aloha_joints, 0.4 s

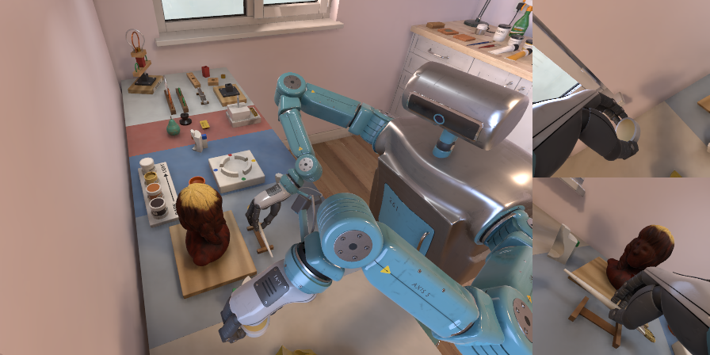R joints 129 44 -123 133 30 -72 113, 565 -155 56, 31 9 -95, 95 -7 30, 6, tips 16 34 124, 25 56 126, 6 56 125. L joints 121 24 -63 62 63 -93 41, 709 192 287, 1 -11 -99, -99 -12 0, 40, tips 16 -18 124, 24 -73 125, 6 -73 125. Torso joints 131. Base. Camera 782 387 759, -30 -69 -66, -93 38 2
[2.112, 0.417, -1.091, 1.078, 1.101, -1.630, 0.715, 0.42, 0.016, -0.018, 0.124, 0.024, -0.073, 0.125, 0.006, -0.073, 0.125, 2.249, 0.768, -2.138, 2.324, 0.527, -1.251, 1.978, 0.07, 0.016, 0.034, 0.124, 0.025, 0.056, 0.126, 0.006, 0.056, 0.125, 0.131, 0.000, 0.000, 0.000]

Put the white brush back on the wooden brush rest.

[2.114, 0.416, -1.091, 1.076, 1.101, -1.631, 0.714, 0.27, 0.016, -0.033, 0.121, 0.023, -0.065, 0.124, 0.006, -0.067, 0.124, 2.233, 0.761, -2.165, 2.320, 0.484, -1.245, 1.981, 0.00, 0.019, 0.055, 0.116, 0.022, 0.044, 0.121, 0.006, 0.047, 0.121, 0.130, 0.000, 0.000, 0.000]
